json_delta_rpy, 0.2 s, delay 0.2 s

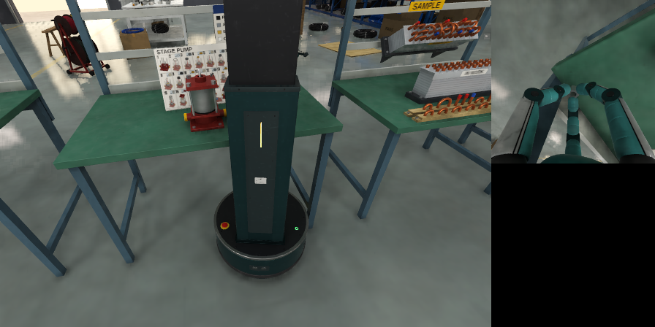R 697 -152 830, 19 7 -98, -71 70 -9, 13, tips 0 -14 152, 13 7 152, -14 8 152. Base. Camera -903 -12 1328, 78 8 -62, 7 -100 -3

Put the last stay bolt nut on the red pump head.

{"arm": {"position": {"x": -18.8, "y": 9.0, "z": 2.9}, "rotation": {"roll": 1.9, "pitch": 0.3, "yaw": -0.4}, "grip": 0.00}}
